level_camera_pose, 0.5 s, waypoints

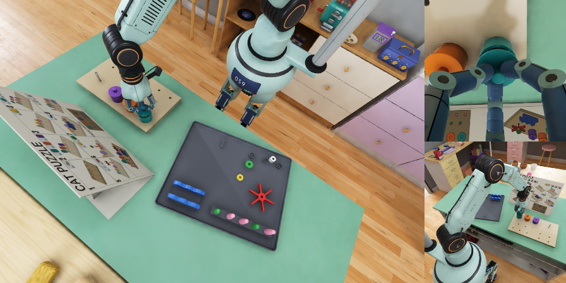R -166 597 395, -1 100 0, 30 1 -95, 10, tips 0 -10 146, 14 8 146, -11 6 146. Base. Camera 688, 13 90 42, 99 -14 0
R458649349499600500530501405010t500500500i500500500m500500500 B500500500

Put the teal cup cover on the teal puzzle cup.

R458652349502600500530500405000t500507496i488493494m511496494
